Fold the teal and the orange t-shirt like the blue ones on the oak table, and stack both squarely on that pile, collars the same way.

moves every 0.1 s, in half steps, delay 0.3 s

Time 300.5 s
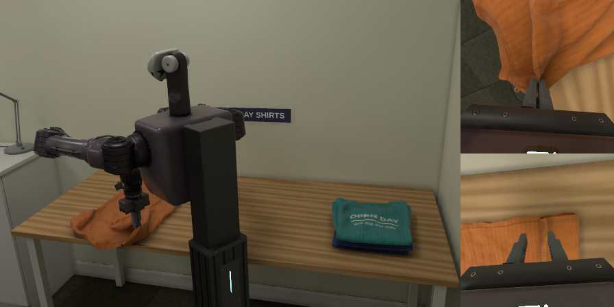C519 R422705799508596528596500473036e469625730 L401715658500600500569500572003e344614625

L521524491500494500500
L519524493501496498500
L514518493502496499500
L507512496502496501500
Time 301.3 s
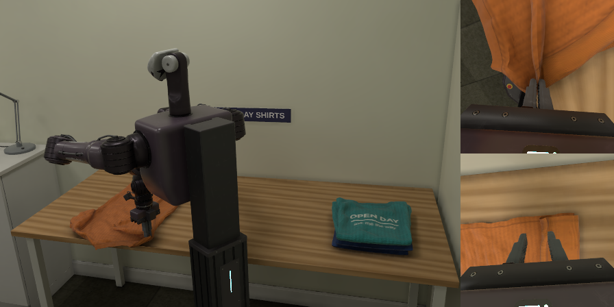C519 R422705799508596528596500473036e469625730 L410724655500600501562499578003e349623632

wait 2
L499506498
L496514499
L494516500
L492514500500500500512
L494508498
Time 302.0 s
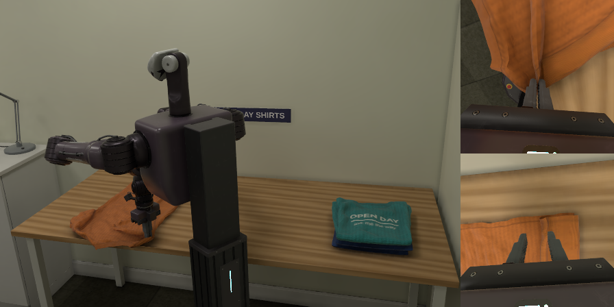C519 R422705799508596528596500473036e469625730 L410725655500600501562499578003e349623632

L495502495500500500529
L493500488
L492498485
L491498487
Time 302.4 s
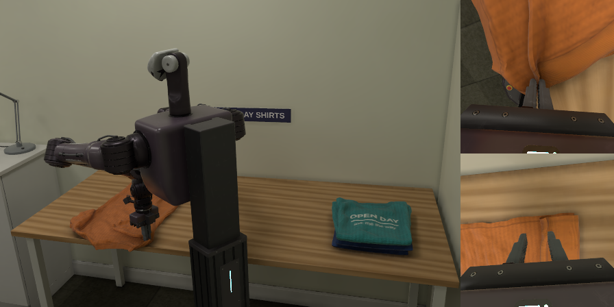C519 R422705799508596528596500473036e469625730 L409728656500600501563500578003e348625631

L492498490
L494496490
L494490490
L494482490
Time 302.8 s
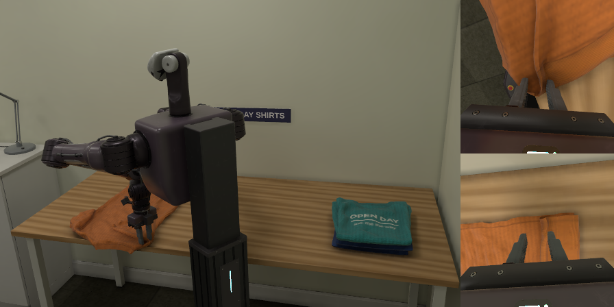C519 R422705799508596528596500473036e469625730 L407728653500600501562499578032e347624629

L494476490
L498468493e497476495
L500462500e496470499
L499456512
